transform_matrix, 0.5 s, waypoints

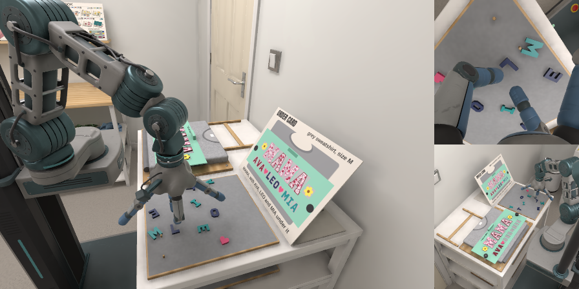R 333 -347 70, 0 0 -100, -6 100 0, 20, tips 0 -19 157, 124 0 138, 0 19 157, -124 0 138. Base. Camera 307 -775 507, 26 83 -49, 96 -28 2
matrix: -0.998 -0.058 0.002 0.333 -0.058 0.998 0.002 -0.347 -0.002 0.002 -1.000 0.070; gripper: 0.020; thumb: 0.000 -0.019 0.157; index: 0.124 0.000 0.138; middle: 0.000 0.019 0.157; ring: -0.124 0.000 0.138
base: 0.000 0.000 0.000

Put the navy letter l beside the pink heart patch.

matrix: -0.998 -0.058 0.001 0.321 -0.058 0.998 0.002 -0.348 -0.001 0.002 -1.000 0.037; thumb: 0.000 -0.020 0.157
